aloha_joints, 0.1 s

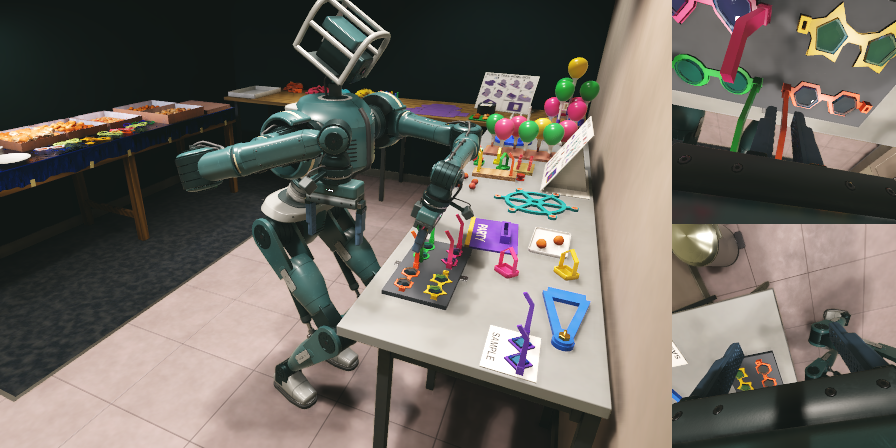R joints 115 82 -96 116 -79 105 110, 356 -386 920, 0 0 -100, -97 -24 0, 100. L joints 88 -1 -93 76 104 -86 90, 398 -94 790, -24 -6 -97, 24 -97 0, 19. Torso joints 246. Base. Camera 917 -1056 1349, -58 70 -42, 77 64 1
[1.543, -0.012, -1.629, 1.327, 1.807, -1.506, 1.570, 0.17, 2.003, 1.436, -1.673, 2.016, -1.378, 1.837, 1.926, 0.91, 0.246, 0.000, 0.000, 0.000]

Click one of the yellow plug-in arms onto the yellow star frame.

[1.553, -0.010, -1.621, 1.331, 1.813, -1.515, 1.575, 0.17, 2.003, 1.436, -1.674, 2.017, -1.378, 1.836, 1.926, 0.91, 0.246, 0.000, 0.000, 0.000]
